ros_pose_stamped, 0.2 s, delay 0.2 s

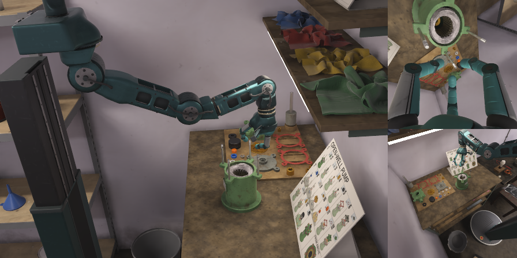R 595 160 272, -28 45 -85, -45 72 53, 39, tips 0 -28 153, 24 14 152, -24 14 152. Base. Camera 467 -1160 1041, -6 88 -47, 100 2 -8
pose: {position: {x: 0.5949, y: 0.1599, z: 0.2722}, orientation: {x: 0.264, y: -0.924, z: -0.265, w: 0.076}}
gripper: {position: 0.0390}
thumb: {thumb_x: 0.0000, thumb_y: -0.0281, thumb_z: 0.1526}
index: {index_x: 0.0238, index_y: 0.0138, index_z: 0.1521}
middle: {middle_x: -0.0241, middle_y: 0.0139, middle_z: 0.1521}
base: {forward: 0.0000, left: 0.0000, turn_left: 0.000}

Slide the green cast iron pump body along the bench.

pose: {position: {x: 0.5927, y: 0.1580, z: 0.2261}, orientation: {x: 0.268, y: -0.923, z: -0.265, w: 0.076}}
thumb: {thumb_x: 0.0000, thumb_y: -0.0282, thumb_z: 0.1519}
index: {index_x: 0.0241, index_y: 0.0140, index_z: 0.1523}
middle: {middle_x: -0.0243, middle_y: 0.0141, middle_z: 0.1522}
